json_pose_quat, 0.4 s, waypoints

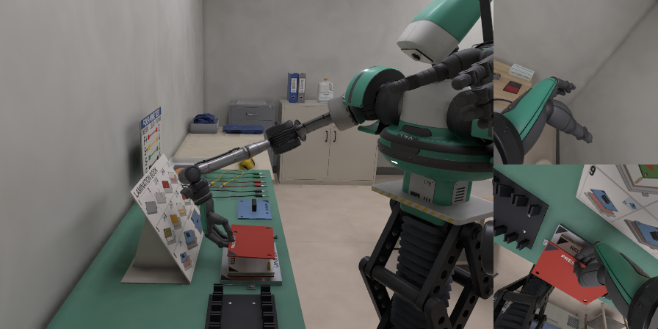R 419 -289 105, -75 55 -37, 35 -14 -93, 0, tips 19 62 112, 21 72 127, 4 70 126, -12 71 121, -28 80 110. L 507 375 585, 93 -21 -29, -25 -97 -8, 96, tips 15 12 123, 21 -106 124, 4 -106 125, -13 -107 122, -28 -104 102. Base. Camera 912 710 623, -45 -85 -26, -89 46 2
{"right": {"position": [0.419, -0.289, 0.105], "rotation": [0.512, -0.718, -0.411, 0.231], "gripper": 0.000, "thumb": [0.019, 0.062, 0.112], "index": [0.021, 0.072, 0.127], "middle": [0.004, 0.070, 0.126], "ring": [-0.012, 0.071, 0.121], "little": [-0.028, 0.080, 0.110]}, "left": {"position": [0.507, 0.375, 0.585], "rotation": [0.041, 0.793, -0.125, 0.595], "gripper": 0.096, "thumb": [0.015, 0.012, 0.123], "index": [0.021, -0.106, 0.124], "middle": [0.004, -0.106, 0.125], "ring": [-0.013, -0.107, 0.122], "little": [-0.028, -0.104, 0.102]}, "base": [0.000, 0.000, 0.000]}

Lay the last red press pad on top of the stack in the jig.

{"right": {"position": [0.415, -0.300, 0.096], "rotation": [0.518, -0.724, -0.382, 0.246], "thumb": [0.022, 0.076, 0.100], "index": [0.021, 0.060, 0.124], "middle": [0.004, 0.062, 0.124]}, "left": {"position": [0.507, 0.376, 0.585]}}
